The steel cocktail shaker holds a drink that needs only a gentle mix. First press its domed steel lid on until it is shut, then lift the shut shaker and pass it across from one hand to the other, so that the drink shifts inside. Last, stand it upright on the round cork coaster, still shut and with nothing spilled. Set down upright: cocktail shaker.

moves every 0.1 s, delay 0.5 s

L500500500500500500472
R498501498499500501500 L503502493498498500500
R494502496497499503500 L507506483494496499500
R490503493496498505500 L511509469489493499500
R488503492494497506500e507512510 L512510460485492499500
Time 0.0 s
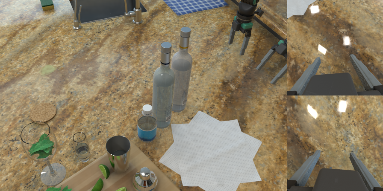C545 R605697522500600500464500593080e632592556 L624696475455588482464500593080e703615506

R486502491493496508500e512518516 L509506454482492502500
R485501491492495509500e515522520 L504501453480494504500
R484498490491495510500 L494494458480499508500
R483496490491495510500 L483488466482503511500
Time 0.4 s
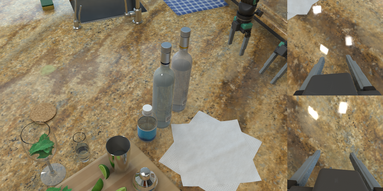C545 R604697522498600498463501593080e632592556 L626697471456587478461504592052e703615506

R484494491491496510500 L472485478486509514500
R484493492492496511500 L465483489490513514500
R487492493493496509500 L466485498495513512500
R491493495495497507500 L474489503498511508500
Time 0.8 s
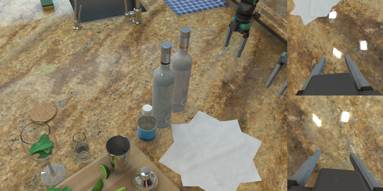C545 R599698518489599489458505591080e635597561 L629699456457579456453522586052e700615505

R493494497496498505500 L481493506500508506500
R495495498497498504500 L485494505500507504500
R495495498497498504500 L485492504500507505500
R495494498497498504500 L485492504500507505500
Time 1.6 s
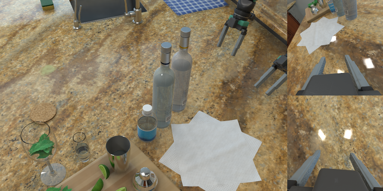C545 R591694514473592472449510585080e642605571 L612691450431558456465527590052e693614500

R489474499493495512500 L470482521508522502500
R488473498493496512500 L474480517508521501500
R490471500494496512500 L480479513508521498500
R489469500494496512500 L483476508508521496500
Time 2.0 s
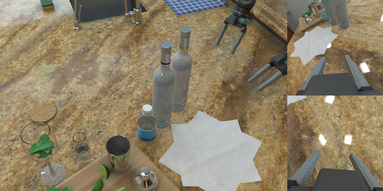C545 R588690513466588466445511583080e644606573 L604687453422554467476523594052e690612497

R489465500495495512500 L488471500507520493500
R489464501495495512500 L493467493505519490500
R489464501497494511500 L500460482503517488500
R489466500498494510500 L505456473501515486500
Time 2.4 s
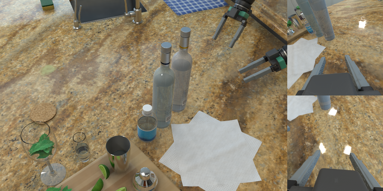C545 R585681512457579457439510579080e650611580 L594681460416553494501513599052e686612493

R488471498500494507500 L509455468499511486500
R489478496501494504500 L510458469497508488500
R490486495502495500500 L510466475497505491500
R493492495502496499500 L508474481498503494500
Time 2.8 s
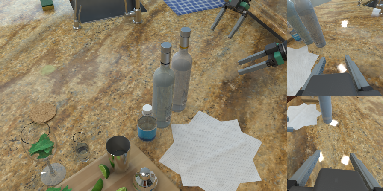C545 R581669512449569449434506575080e654613586 L590671459422560518526504597052e680609485

R496496496 L505485489499501496500
R499499498501499499500 L502493495
hold
hold
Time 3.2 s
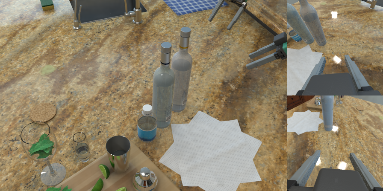C545 R577659512448565445428500569080e654613587 L593656449435572526538500593052e674603476

hold
B501500501
B506499502
B512497505
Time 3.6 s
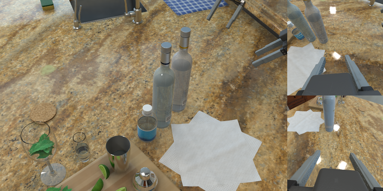C545 R575657511450567445426500567080e652612585 L595650445439575526539500592052e673601472

B520495509
R499500500 B527493513
B535492515
B541490518
B547489521
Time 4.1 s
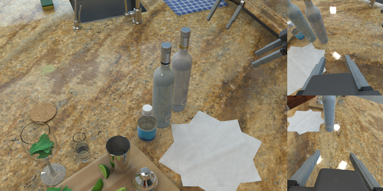C545 R575658510450567445426500567080e651612585 L594650444439575526539500592052e672601472

B552488523
B557487525
B562486527
B566485529
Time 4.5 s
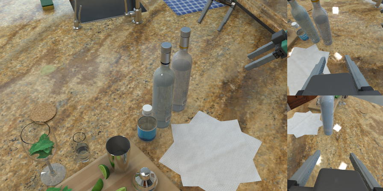C545 R564658504452567443423500564080e639612582 L586650439438575524536500593052e664601470

B569484531
B571484532
B573484533
B575484533
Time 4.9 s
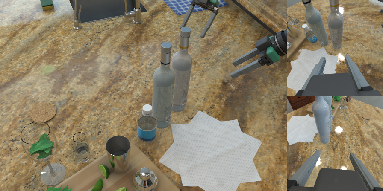C545 R545658493456567440419500559080e616612576 L571650429437575519529500596052e648601466

B575484533
B575483533
B573484533
B571484532
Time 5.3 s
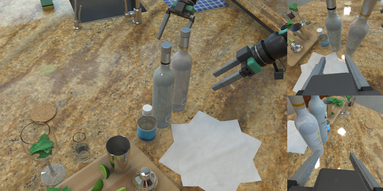C545 R522658476462567437414500552080e586612565 L554650415435575514520500598052e628601459

B569485530
B566485529
B562486527
B557487526
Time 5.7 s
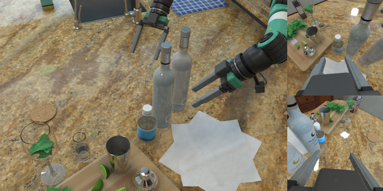C545 R499658455468567433410500543080e554612550 L536650398434575507511500599052e606601448

B552488523
B547489521
B541490518
B534492515
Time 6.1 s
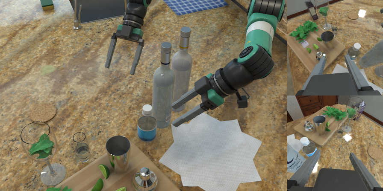C545 R479658434474567431406500535080e525612534 L522650380434575502502500600052e586601437

B527493512
B520495509
B513497506
hold
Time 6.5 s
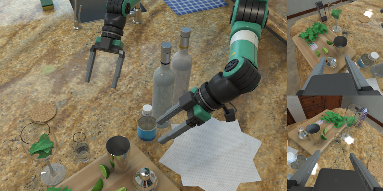C545 R466658418478567429404500529080e505612519 L512650367434575497496500600052e572601427

hold
hold
R500501500 L500501500 B501500500
R500506500e500506500 L500506500e500506500
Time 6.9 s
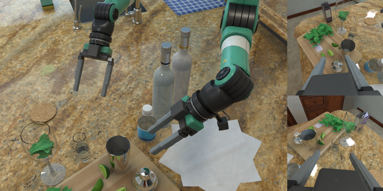C545 R460658409481567428403500526080e494612511 L507650360434575495493500600052e565601421

R500514500e500515500 L500514500e500515500
R500524500e500523500 L500523500e500523500
R500530500e500526500 L500530500e500526500
R500532500e500526499 L500532500e500526499
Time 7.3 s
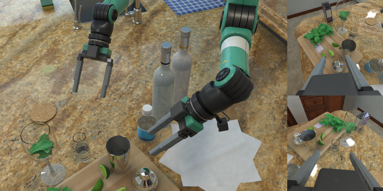C545 R460658409481567428403500526080e493612510 L507650359434575495492500600052e564601420

R500529500e500525500 L500530500e500525500
R500525500e500525500 L500526500e500525500
R500524500e500525500 L500524500e500525500
R500524500e500525500 L500523500e500525500
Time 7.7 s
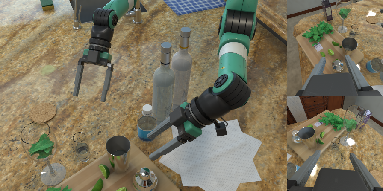C545 R460663409481567428403500526080e493616510 L507656359434575495492500600052e564605420

R500525500e500525500 L500524500e500525500
R500524500e500525500 L500524500e500525500
R500523500e500525500 L500523500e500525500
R500517500e500524500 L500518500e500524500
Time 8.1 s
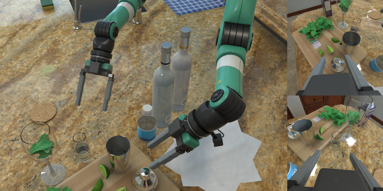C545 R460674409481567428403500526080e492625510 L507666359434575495492500600052e564614420

R500510500e500516500 Le500516500
hold
hold
hold
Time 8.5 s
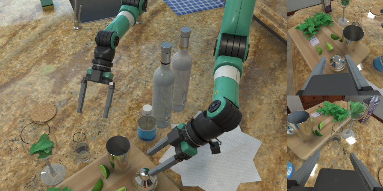C545 R460682409481567428403500526080e492634510 L507675359434575495492500600052e564623420

hold
hold
L495509501500503500500
L491518502500505500500
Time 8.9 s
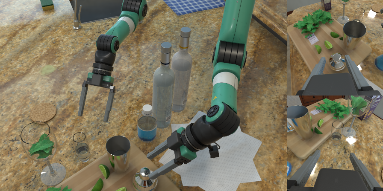C545 R460686409481567428403500526080e493641510 L507678359434575495492500600052e564629420

L488523503500506500500
L490522502
L493519501500502500500
L496515501500501500500
R500500500 L498509500
hold
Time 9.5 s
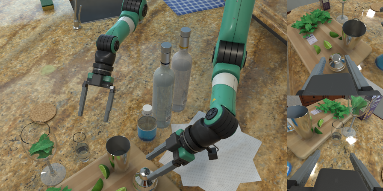C545 R460686409481567428403500526080e492640510 L506680359434575496494500600052e563628418

hold
L500500500500500500460
L500500500500500500460
L500500500500500500460
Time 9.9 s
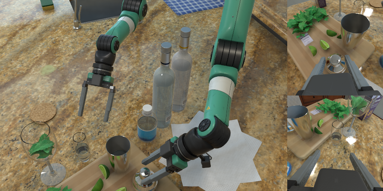C545 R460686409481567428403500526080e493640510 L503688360434575500499500600052e561625415

L500500500500500500468
L501498500
L502486499
L504471496500500501500
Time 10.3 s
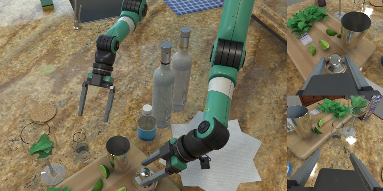C545 R460686409481567428403500526080e492640510 L502689360434575500499500600047e561624415

L510456491500499503500
L516448486500499505500
L523444482500499507500
L524445482500499508500
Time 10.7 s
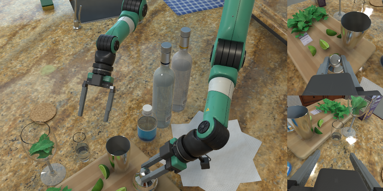C545 R460686409481567428403500526080e492640510 L502689360434575500499500600031e561624415

L508450495500500508500
L487458514500500508500
L466472532500501507500
L456486541
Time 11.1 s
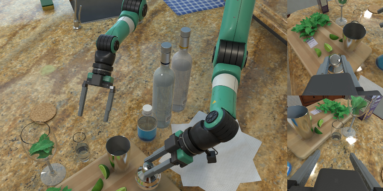C545 R460686409481567428403500526080e492640510 L505676357432573499498500600031e563626416

L454497542501502503500
L458502538501502503500
L468507530
L478510521
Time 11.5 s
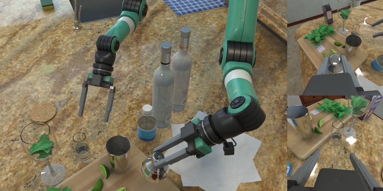C545 R460686408481567428403500526080e492640510 L509658355425567498497501600031e566625414

L488509511
hold
L499501501
hold
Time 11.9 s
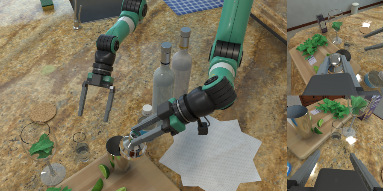C545 R460686409481567428403500526080e492640510 L494655369423563499499500600031e561631423

hold
L499505500
L499509500
L497509500
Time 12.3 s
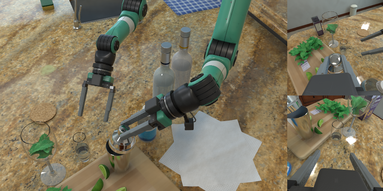C545 R460686409481567428403500526080e492640510 L488657374422562500499500600031e560633427

L495506500
L492503500
L491501500
L493501500500500499500
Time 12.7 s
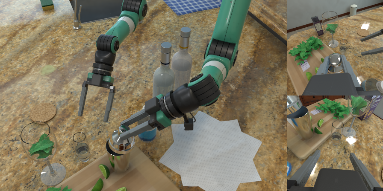C545 R460686409481567428403500526080e492640510 L488658374422562500499500600031e560633428

L495502500500500497500
L496503500499500493500
L496503500499500490500
L497504500500500488500
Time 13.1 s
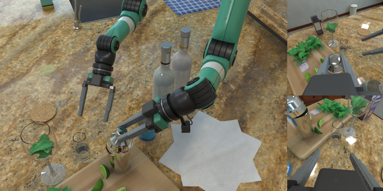C545 R460686409481567428403500526080e492640510 L486660374422562500499500600031e559633428

L497504500500500489500
L499503500500500492500
L499502500
hold
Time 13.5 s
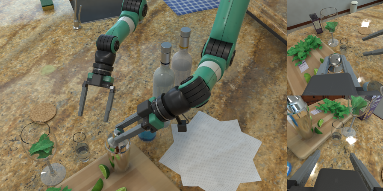C545 R460686409481567428403500526080e492640510 L484661374425566499499500600031e557632427

hold
hold
L500504500
L501508500
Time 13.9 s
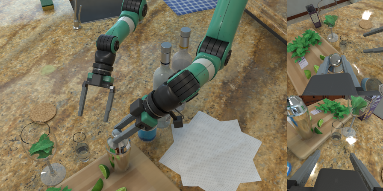C545 R460686409481567428403500526080e492640510 L483663374434575500499500600031e554630425

L501511500
L501512500
hold
hold
L502506502
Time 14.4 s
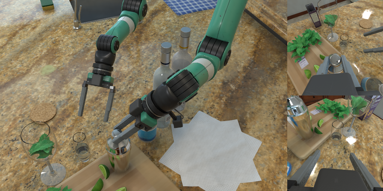C545 R460686409481567428403500526080e492640510 L483663374434575499499500600031e553629425

L502502502
L501499502
L501497501
L500495500
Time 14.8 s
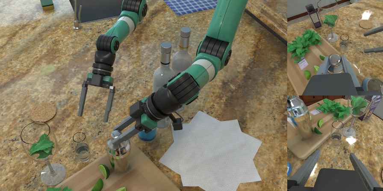C545 R460686408481567428403500526080e492640510 L483664374433574500500500600032e554629425

L500493500
hold
L500497500
hold
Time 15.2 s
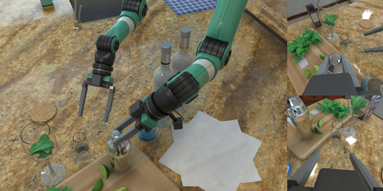C545 R460686409481567428403500526080e492640510 L483664374433575499499501600032e554630425

hold
hold
L500498500
L500496500500500499500
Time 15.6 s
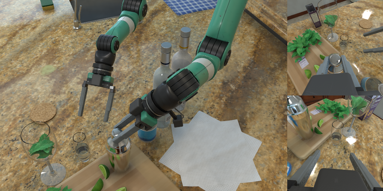C545 R460686409481567428403500526080e492640510 L483662374434575499499500600032e553629425

L499497500
L499500500
L500503500
L500505500
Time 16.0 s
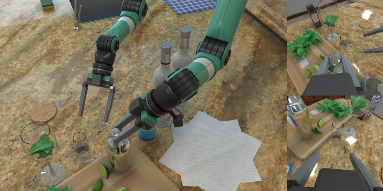C545 R460686409481567428403500526080e492640510 L483662374434575499499500600032e553629425

L500506500
L500506500
hold
hold
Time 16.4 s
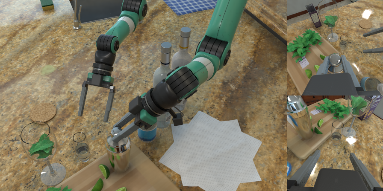C545 R460686409481567428403500526080e492640510 L483661374435576499499500600032e553629424

hold
L500505500
L500509500
L500512500
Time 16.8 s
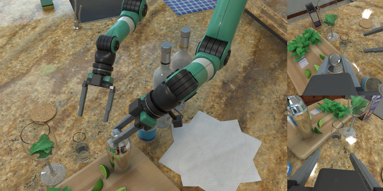C545 R460686409481567428403500526080e492640510 L483663374435576500499500600032e553629425

L501513501500500499500
L501514501
hold
hold
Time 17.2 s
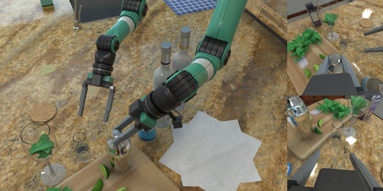C545 R460686409481567428403500526080e492640510 L483664374434575499499500600032e553629425

hold
L502509502
L502505503
L502502503
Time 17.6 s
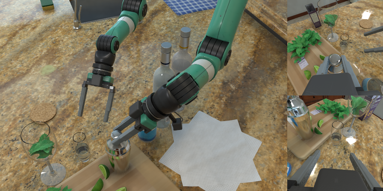C545 R460686408481567428403500526080e492640510 L482664374433574500500500600032e553629425

L501500502
L500497501
L500495501
hold
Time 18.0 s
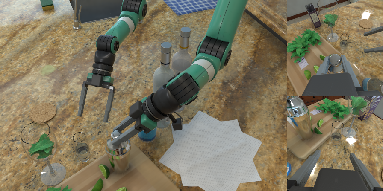C545 R459686408481567428403500526080e492640510 L483664374433574500500500600032e553629425

L500496499
hold
hold
L500501499
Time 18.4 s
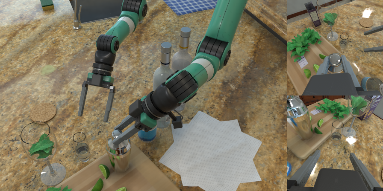C545 R460686409481567428403500526080e492641510 L483664375435576500500500600032e553630425

L500502499
L500503499
L500503499500500500511
L500503500
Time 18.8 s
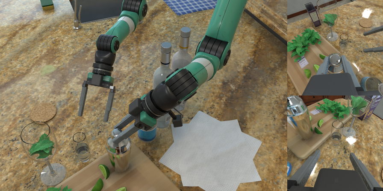C545 R460686409481567428403500526080e492640510 L483663374435576500500500600032e553629425

hold
hold
L502501500500500500537
L511501500500500502500
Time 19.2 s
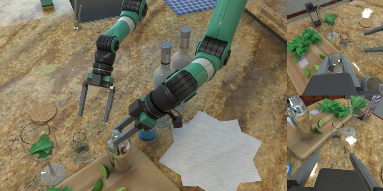C545 R460686409481567428403500526080e492640510 L483664374435576499500500600032e553629425

L521504500500500504500
L527515500500500509500
L525526500500501513500
L516536500500501516500
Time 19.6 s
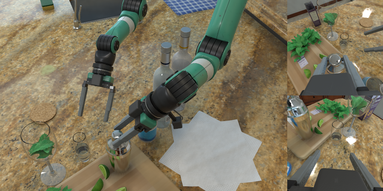C545 R460686409481567428403500526080e492640510 L483664374435576499500500600049e553629425

L507540500500501517500
L500537499500500515500
L498530499500499512500
L498518499
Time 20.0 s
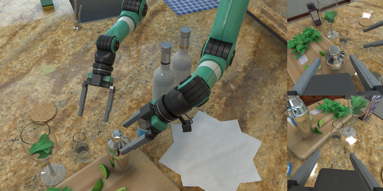C545 R460686409481567428403500526080e492640510 L490667374430571500500500600080e557632427

hold
L499502500500500500500
hold
hold
